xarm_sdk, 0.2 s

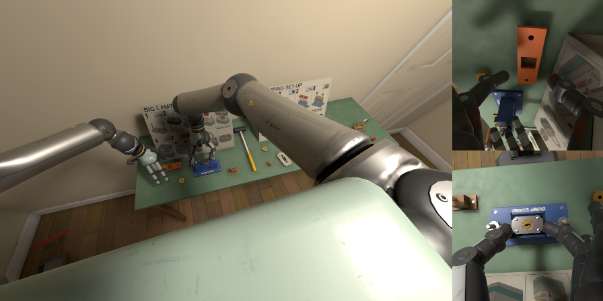R 492 -17 942, -53 2 -85, 4 100 0, 37, tips 0 -28 145, 23 78 145, 0 27 147, -23 78 145. L 534 187 919, -1 -31 -95, 100 -5 0, 48, tips 0 35 145, 23 -101 131, 0 -31 147, -23 -101 130. Base. Head -16 58. Camera 122 -17 1601, 50 -15 -85, -28 -96 0
right.set_servo_cartesian([492.3, -17.1, 942.1, -180.0, -32.0, 177.9])
right.set_gripper_position(251)
right.move_thumb(0.0, -28.2, 145.1)
right.move_index(23.0, 77.9, 145.3)
right.move_middle(0.0, 26.8, 146.6)
right.move_ring(-23.0, 77.6, 144.9)
left.set_servo_cartesian([533.9, 187.3, 918.6, 179.8, 18.4, 87.2])
left.set_gripper_position(322)
left.move_thumb(0.0, 34.5, 144.6)
left.move_index(23.0, -100.9, 130.8)
left.move_middle(0.0, -30.9, 146.6)
left.move_ring(-23.0, -101.2, 130.5)
base.move(0.0, 0.0, 0.0)
head.move(-16.4, 58.5)

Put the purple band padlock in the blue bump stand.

right.set_servo_cartesian([492.5, -17.2, 942.1, -180.0, -32.0, 177.9])
right.set_gripper_position(265)
right.move_thumb(0.0, -29.6, 145.1)
right.move_index(23.0, 78.4, 144.7)
right.move_middle(0.0, 28.0, 146.5)
right.move_ring(-23.0, 77.7, 144.8)
left.set_servo_cartesian([534.0, 187.4, 918.5, 179.8, 18.3, 87.2])
left.set_gripper_position(291)
left.move_thumb(0.0, 32.0, 144.1)
left.move_index(23.0, -101.8, 129.4)
left.move_middle(0.0, -28.7, 146.5)
left.move_ring(-23.0, -102.3, 129.3)
base.move(0.0, 0.1, 0.0)
head.move(-16.2, 58.4)
